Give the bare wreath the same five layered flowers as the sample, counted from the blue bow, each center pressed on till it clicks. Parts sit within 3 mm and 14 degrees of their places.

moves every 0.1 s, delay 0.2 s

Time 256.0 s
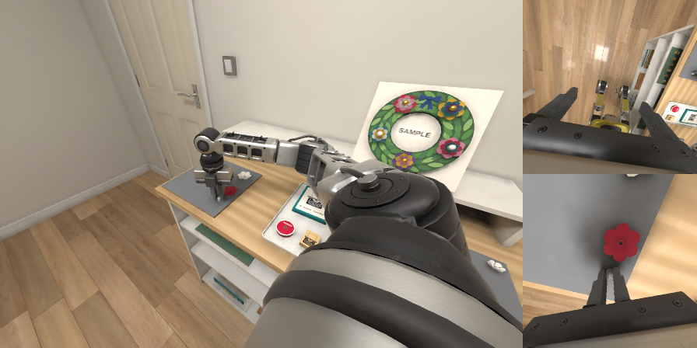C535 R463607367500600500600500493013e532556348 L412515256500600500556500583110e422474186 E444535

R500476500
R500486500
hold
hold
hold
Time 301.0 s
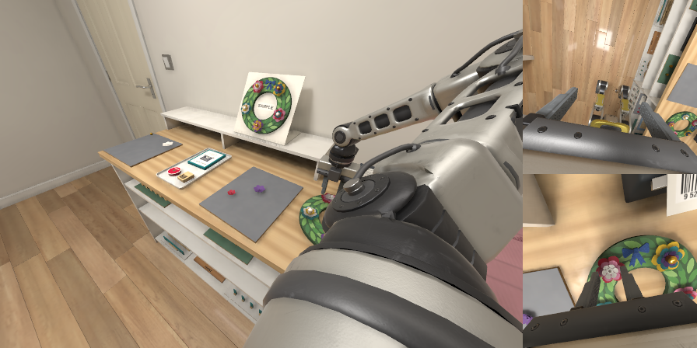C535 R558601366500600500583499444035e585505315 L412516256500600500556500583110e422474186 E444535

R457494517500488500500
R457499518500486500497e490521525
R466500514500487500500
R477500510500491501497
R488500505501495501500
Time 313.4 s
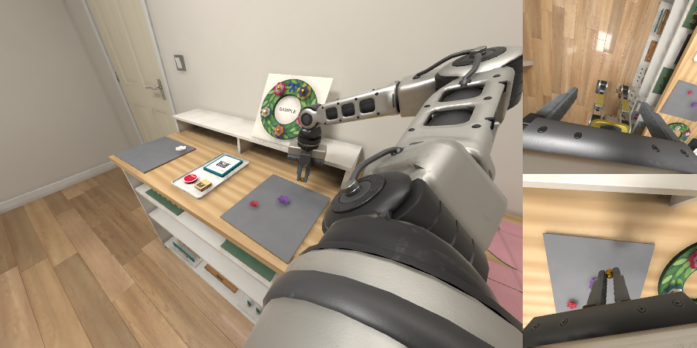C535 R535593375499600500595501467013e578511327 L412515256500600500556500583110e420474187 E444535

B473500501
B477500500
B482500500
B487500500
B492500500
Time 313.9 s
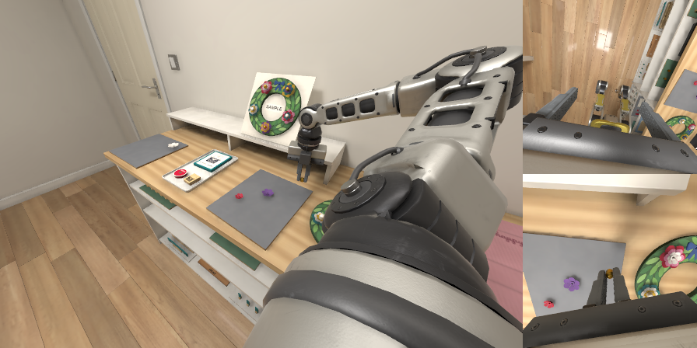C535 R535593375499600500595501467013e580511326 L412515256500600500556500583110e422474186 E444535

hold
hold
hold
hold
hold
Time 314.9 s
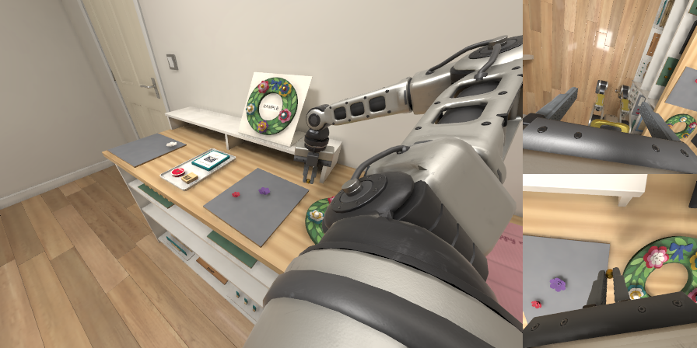C535 R544593371500600500594500467013e583506319 L412515256500600500556500583110e422474186 E444535

R543507478
R531511484
R518514491
R508510496
hold
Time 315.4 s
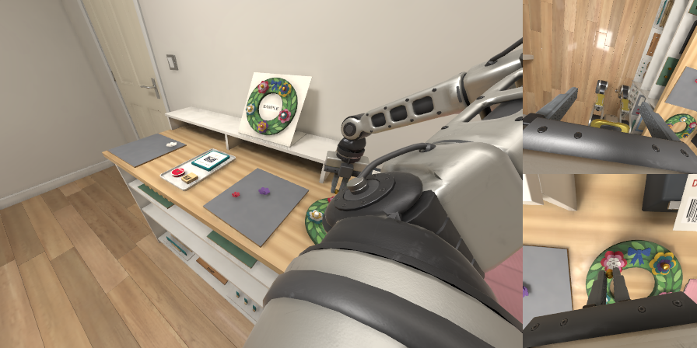C535 R562597361499600500594501466013e588502307 L412515256500600500556500583110e422474186 E444535

hold
hold
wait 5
R500506500
R501511501
R501512501
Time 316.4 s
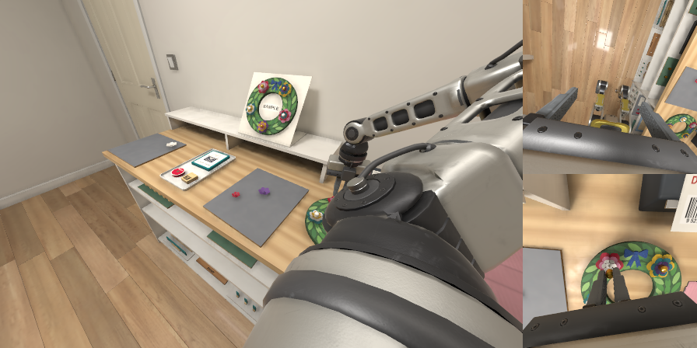C535 R563598361500600500594500466013e588502308 L412515256500600500556500583110e422474186 E444535

R500510500
hold
hold
R500500500
hold
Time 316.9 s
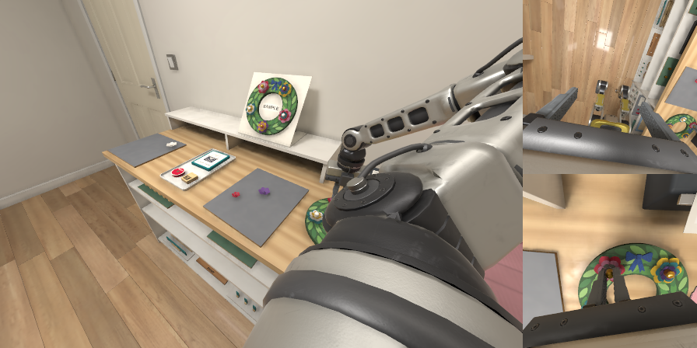C535 R563603361500600500594500466013e588504310 L412515256500600500556500583110e422474186 E444535

hold
R500503500
R500507500
R500508500
R500508500
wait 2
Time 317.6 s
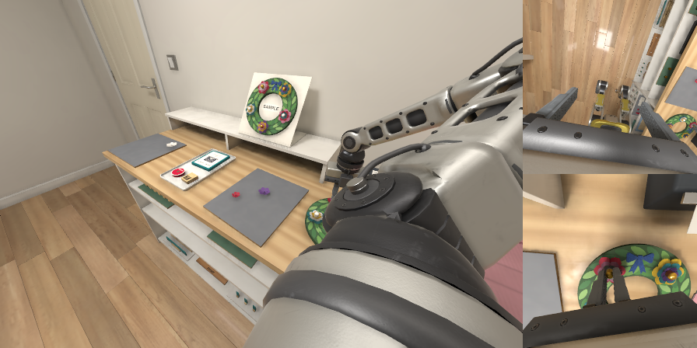C535 R563604362500600501594500466013e588504311 L412515256500600500556500583110e422474187 E444535

R501504499
R501501499
R500497500
R500494500
hold
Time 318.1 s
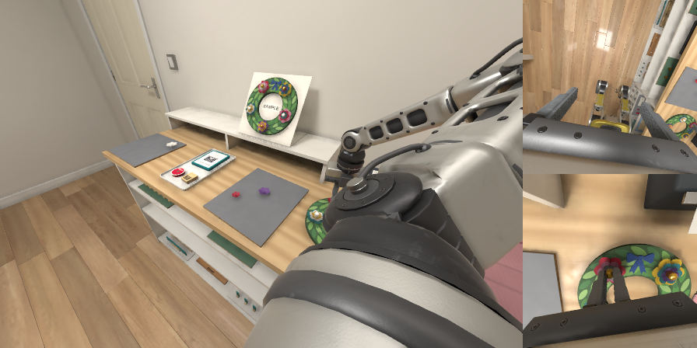C535 R563604361500600500594500466013e588504310 L412515256500600500556500583110e422474186 E444535

R500497500
hold
hold
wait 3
R500501500
R500502500
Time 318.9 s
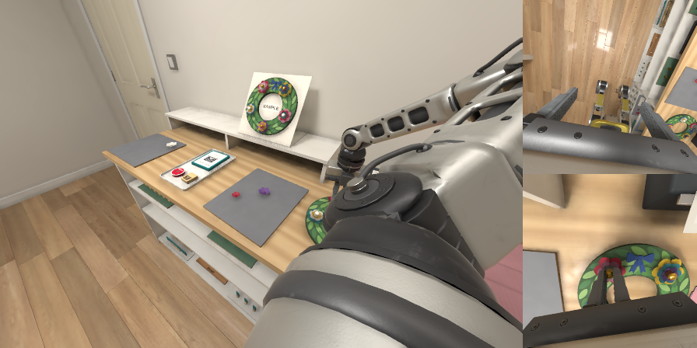C535 R563603361500600500594500466013e588504310 L412515256500600500556500583110e422474186 E444535

R500502500
R500501500500500499510
R501500500500500499509
R500499500500500500500
hold
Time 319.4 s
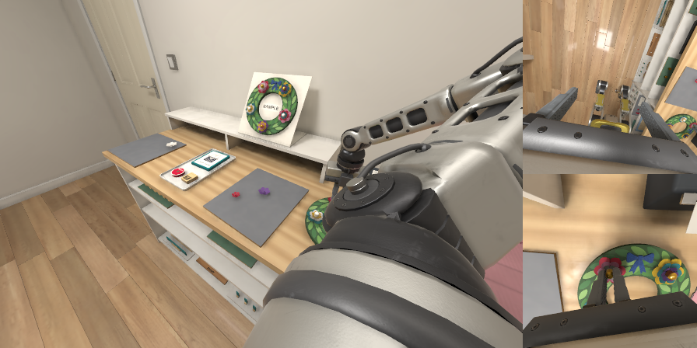C535 R563604361500600500594500466013e588504310 L412515256500600500556500583110e422474186 E444535

hold
hold
hold
hold
R500488499
R500476499500500500540
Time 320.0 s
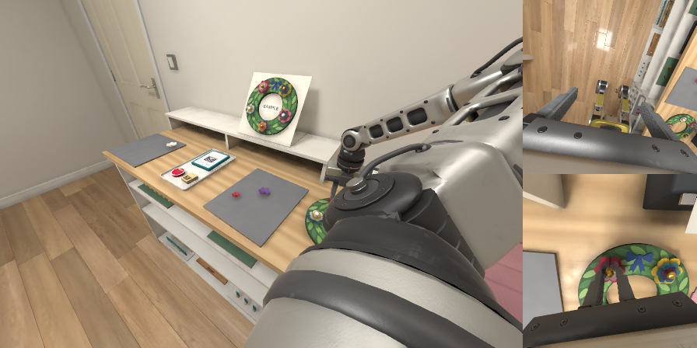C535 R563603361500600500594500466022e588504310 L412515256500600500556500583110e422474186 E444535

R499466496500497500540
R498461494500494500540
R498461493500488500529
R498465492500484500500
R498467492500482500500
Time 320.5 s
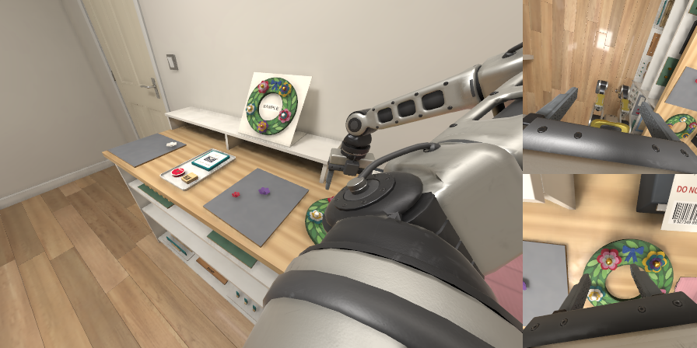C535 R562588359500600500596500472085e589498301 L412515256500600500556500583110e422474186 E444535

R498468492499481500500e505499482
R498471492499482500500e508507485
R498475493500483500500e510512488
R498481495500487500500e509511492
R499487496500491500500e506509496
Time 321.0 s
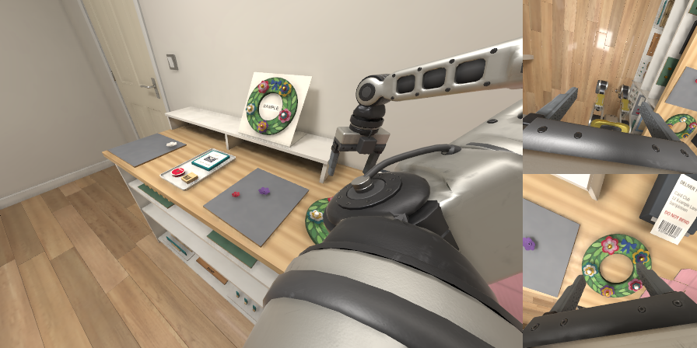C535 R561570355500600500600500506090e592499291 L412515256500600500556500583110e422474186 E444535

R499494498500495500500
R500498500
hold
hold
hold
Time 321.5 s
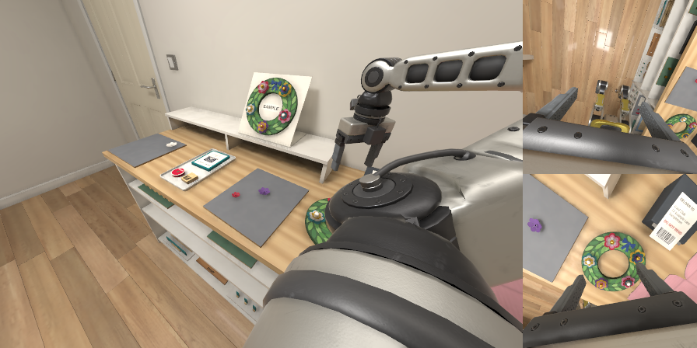C535 R561566354500600501598500518090e594501290 L412516256500600500556500583110e422474186 E444535

hold
hold
hold
hold
hold
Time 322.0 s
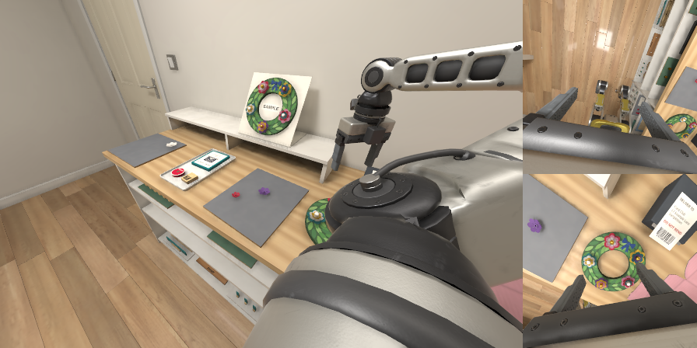C535 R561566354500600501598500517090e594501290 L412515256500600500556500583110e422474186 E444535

hold
hold
hold
hold
hold
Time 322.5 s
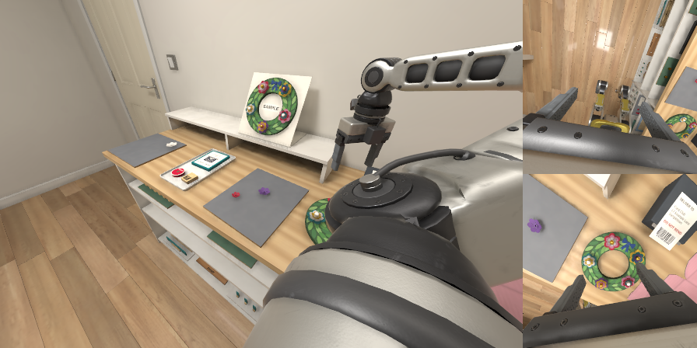C535 R561566354500600501598500517090e594501290 L412515256500600500556500583110e422474186 E444535

done
